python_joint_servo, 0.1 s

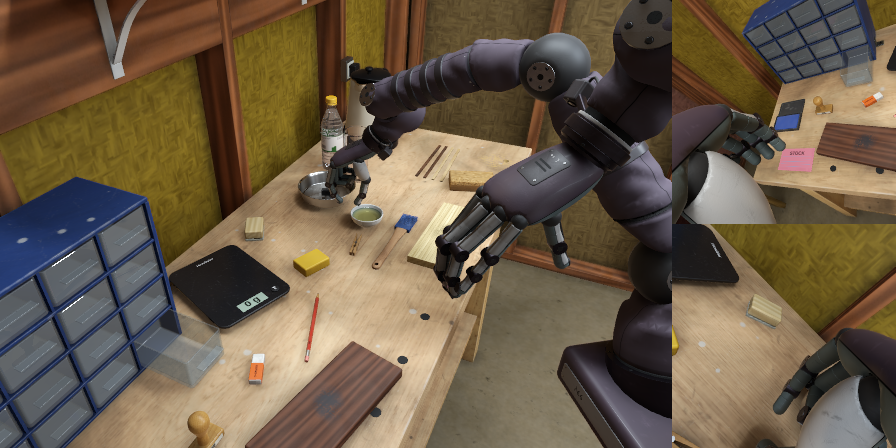R joints 19 24 -37 82 37 33 -55, 473 -686 962, 2 -1 -100, 92 -38 2, 12, tips 15 22 139, 15 62 140, 7 35 79, -9 32 70, -22 32 62. L joints -21 11 35 93 131 -75 -120, 407 -76 1230, 0 0 -100, -100 0 0, 114, tips 15 24 137, 21 -109 141, 4 -109 141, -13 -110 136, -28 -111 118. Torso joints 510. Camera 660 345 1598, -12 -82 -56, -99 16 -2
right.servo_j([0.338, 0.419, -0.649, 1.432, 0.650, 0.575, -0.960])
right.gripper.move(0.012)
right.move_thumb(0.015, 0.022, 0.139)
right.move_index(0.015, 0.062, 0.140)
right.move_middle(0.007, 0.035, 0.079)
right.move_ring(-0.009, 0.032, 0.070)
right.move_little(-0.022, 0.032, 0.062)
left.servo_j([-0.362, 0.193, 0.610, 1.622, 2.288, -1.314, -2.095])
left.gripper.move(0.114)
left.move_thumb(0.015, 0.024, 0.137)
left.move_index(0.021, -0.109, 0.141)
left.move_middle(0.004, -0.109, 0.141)
left.move_ring(-0.013, -0.110, 0.136)
left.move_little(-0.028, -0.111, 0.118)
torso.move(0.510)

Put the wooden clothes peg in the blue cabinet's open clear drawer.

right.servo_j([0.237, 0.360, -0.675, 1.629, 0.635, 0.437, -0.945])
right.move_thumb(0.015, 0.021, 0.140)
right.move_index(0.015, 0.062, 0.141)
right.move_little(-0.022, 0.032, 0.063)
left.servo_j([-0.362, 0.193, 0.610, 1.622, 2.288, -1.312, -2.094])
